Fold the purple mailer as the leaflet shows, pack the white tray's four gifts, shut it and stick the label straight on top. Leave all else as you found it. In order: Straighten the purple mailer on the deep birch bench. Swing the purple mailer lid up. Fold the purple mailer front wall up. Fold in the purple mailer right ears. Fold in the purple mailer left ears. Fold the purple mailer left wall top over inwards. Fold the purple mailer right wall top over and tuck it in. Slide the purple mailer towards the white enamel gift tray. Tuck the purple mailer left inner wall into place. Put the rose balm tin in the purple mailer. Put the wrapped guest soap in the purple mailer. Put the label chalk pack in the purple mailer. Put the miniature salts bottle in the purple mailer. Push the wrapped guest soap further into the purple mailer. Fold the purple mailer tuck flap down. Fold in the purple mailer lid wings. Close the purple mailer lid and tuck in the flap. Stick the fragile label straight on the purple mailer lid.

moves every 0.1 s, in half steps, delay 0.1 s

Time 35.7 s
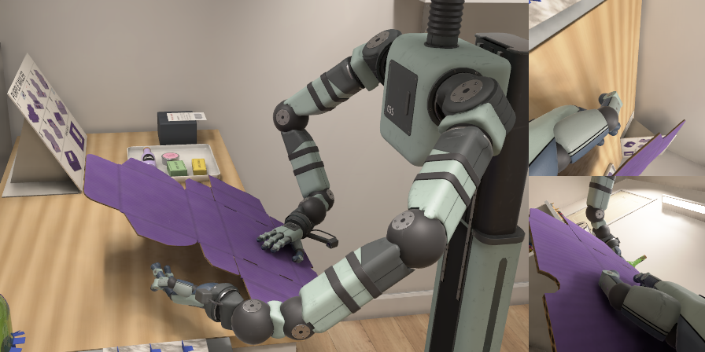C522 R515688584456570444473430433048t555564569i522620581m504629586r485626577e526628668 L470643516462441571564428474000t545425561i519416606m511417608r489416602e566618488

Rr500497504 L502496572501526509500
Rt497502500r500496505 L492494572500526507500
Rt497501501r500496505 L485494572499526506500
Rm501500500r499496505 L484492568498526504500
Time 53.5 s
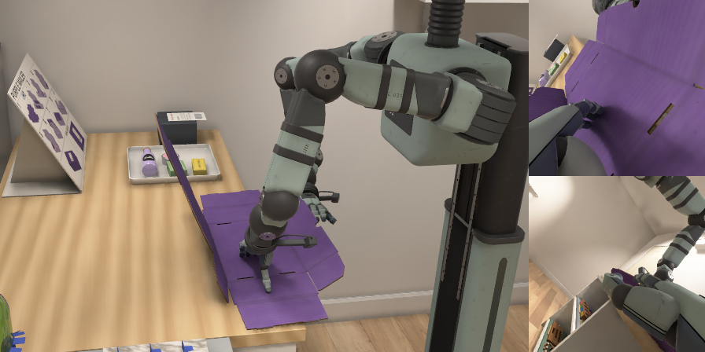C522 R539681612503579439504439421046t550567570i522620581m506630584r488619586e525599692 L507676552499600499523499403080t513531588i517388588m503386588r489389588e531567534

R479458508534498503500m498502498r495503495 Li500504503m501510508
R476460505534498503500m499500500r492504494 Li500504503m501512508
R472462502533500501500m500498502r490506492 Lm502512508
R468466500533502501500m500497503r490508489 Lm502513508
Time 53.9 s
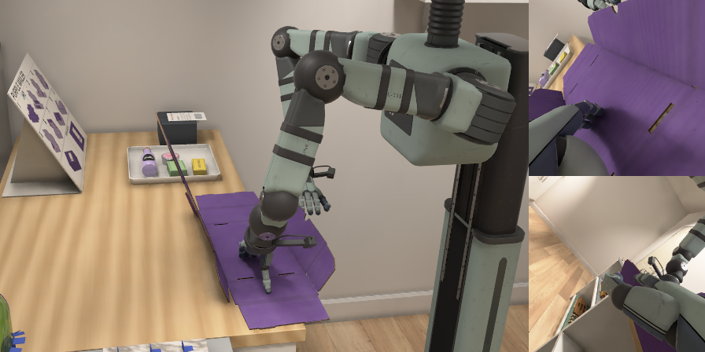C522 R535673615502592460505460409046t550567570i522620581m504632582r485619584e523581693 L507676552499600499523499403080t513532589i517390590m502385589r489389588e531567534

R464468498534506500500r493506491 Lt499499500m502514508
R462472495534508500500m500499501r496505493 Li501503502m503514508
R458478493533510501500r500503497 Lm503515508
R456486489532512500500r502499502 Lm503515508
